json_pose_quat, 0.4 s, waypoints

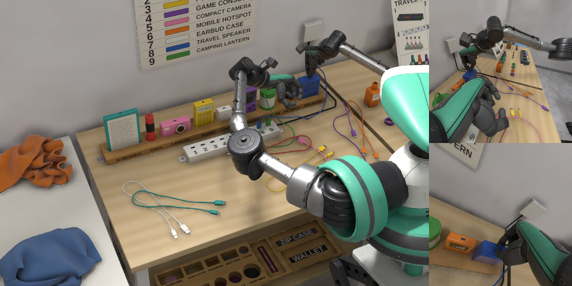R 752 -130 117, 4 3 -100, 97 -22 4, 0, tips 12 40 124, 16 55 126, 6 45 63, -10 43 56, -22 41 51. L 560 32 171, -60 -35 -72, -50 86 0, 10, tips 17 -29 107, 17 -65 108, 6 -43 74, -10 -40 66, -21 -39 59. Base. Camera -657 864 1324, 67 -30 -67, -41 -91 1
{"right": {"position": [0.752, -0.130, 0.117], "rotation": [0.002, 0.781, 0.623, 0.026], "gripper": 0.000, "thumb": [0.012, 0.040, 0.124], "index": [0.016, 0.055, 0.126], "middle": [0.006, 0.045, 0.063], "ring": [-0.010, 0.043, 0.056], "little": [-0.022, 0.041, 0.051]}, "left": {"position": [0.560, 0.032, 0.171], "rotation": [0.363, 0.241, -0.894, 0.100], "gripper": 0.010, "thumb": [0.017, -0.029, 0.107], "index": [0.017, -0.065, 0.108], "middle": [0.006, -0.043, 0.074], "ring": [-0.010, -0.040, 0.066], "little": [-0.021, -0.039, 0.059]}, "base": [0.000, 0.000, 0.000]}

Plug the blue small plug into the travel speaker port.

{"right": {"position": [0.751, -0.132, 0.119], "rotation": [-0.003, 0.778, 0.627, 0.018], "gripper": 0.011, "thumb": [0.015, 0.027, 0.124], "index": [0.015, 0.066, 0.125], "middle": [0.006, 0.043, 0.073], "ring": [-0.010, 0.040, 0.062], "little": [-0.021, 0.040, 0.058]}, "left": {"position": [0.561, 0.032, 0.171], "rotation": [0.365, 0.242, -0.894, 0.100], "gripper": 0.011, "thumb": [0.016, -0.028, 0.107], "middle": [0.006, -0.043, 0.073]}}
